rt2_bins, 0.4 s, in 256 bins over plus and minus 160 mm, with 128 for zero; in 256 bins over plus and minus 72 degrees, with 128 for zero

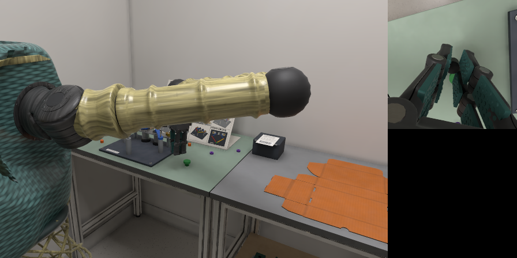R 497 -312 95, 0 0 -100, 60 80 0, 14. Base. Camera -447 -785 563, 86 37 -34, 41 -91 3

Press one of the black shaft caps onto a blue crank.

0 185 192 157 128 128 128 254 128 128 128
